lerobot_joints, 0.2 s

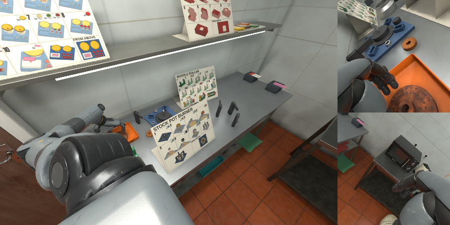R joints 45 99 -13 100 -85 83 -159, 511 -329 586, 0 0 -100, 100 0 0, 96, tips 17 -13 122, 29 106 123, 6 107 125, -18 107 121. L joints -42 51 33 68 106 -53 -70, 138 719 70, -2 -1 -100, -100 -3 2, 53, tips 17 -12 124, 27 -82 125, 6 -81 124, -13 -40 62. Torso joints 858. Base. Head 54 43. Camera 99 68 768, 43 60 -68, 81 -58 0
{"right_j1.pos": 45.3, "right_j2.pos": 99.3, "right_j3.pos": -13.2, "right_j4.pos": 100.0, "right_j5.pos": -85.4, "right_j6.pos": 82.7, "right_j7.pos": -159.1, "right_grip.pos": 100, "right_thumb_x.pos": 16.8, "right_thumb_y.pos": -12.7, "right_thumb_z.pos": 121.9, "right_index_x.pos": 29.1, "right_index_y.pos": 106.0, "right_index_z.pos": 123.5, "right_middle_x.pos": 5.6, "right_middle_y.pos": 107.0, "right_middle_z.pos": 124.6, "right_ring_x.pos": -18.0, "right_ring_y.pos": 106.8, "right_ring_z.pos": 121.1, "left_j1.pos": -42.0, "left_j2.pos": 50.9, "left_j3.pos": 32.5, "left_j4.pos": 67.9, "left_j5.pos": 106.0, "left_j6.pos": -52.5, "left_j7.pos": -69.9, "left_grip.pos": 55, "left_thumb_x.pos": 17.2, "left_thumb_y.pos": -11.9, "left_thumb_z.pos": 123.6, "left_index_x.pos": 26.7, "left_index_y.pos": -81.7, "left_index_z.pos": 124.6, "left_middle_x.pos": 5.6, "left_middle_y.pos": -80.8, "left_middle_z.pos": 124.3, "left_ring_x.pos": -13.2, "left_ring_y.pos": -39.9, "left_ring_z.pos": 62.2, "t1.pos": 857.9, "forward.pos": 0.0, "left.pos": 0.0, "turn_left.pos": 0.0, "pan.pos": 54.5, "tilt.pos": 42.9}

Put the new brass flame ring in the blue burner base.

{"right_j1.pos": 45.6, "right_j2.pos": 99.0, "right_j3.pos": -13.5, "right_j4.pos": 100.0, "right_j5.pos": -85.7, "right_j6.pos": 82.9, "right_j7.pos": -159.0, "right_grip.pos": 100, "right_thumb_x.pos": 16.8, "right_thumb_y.pos": -12.7, "right_thumb_z.pos": 121.9, "right_index_x.pos": 29.1, "right_index_y.pos": 105.9, "right_index_z.pos": 123.5, "right_middle_x.pos": 5.6, "right_middle_y.pos": 107.0, "right_middle_z.pos": 124.6, "right_ring_x.pos": -18.0, "right_ring_y.pos": 106.8, "right_ring_z.pos": 121.1, "left_j1.pos": -46.8, "left_j2.pos": 51.1, "left_j3.pos": 35.1, "left_j4.pos": 73.8, "left_j5.pos": 106.6, "left_j6.pos": -51.5, "left_j7.pos": -67.2, "left_grip.pos": 58, "left_thumb_x.pos": 17.2, "left_thumb_y.pos": -10.5, "left_thumb_z.pos": 123.6, "left_index_x.pos": 26.4, "left_index_y.pos": -83.0, "left_index_z.pos": 124.5, "left_middle_x.pos": 5.6, "left_middle_y.pos": -82.0, "left_middle_z.pos": 124.2, "left_ring_x.pos": -13.3, "left_ring_y.pos": -40.4, "left_ring_z.pos": 65.7, "t1.pos": 858.0, "forward.pos": 0.1, "left.pos": 0.0, "turn_left.pos": 0.0, "pan.pos": 54.5, "tilt.pos": 42.9}
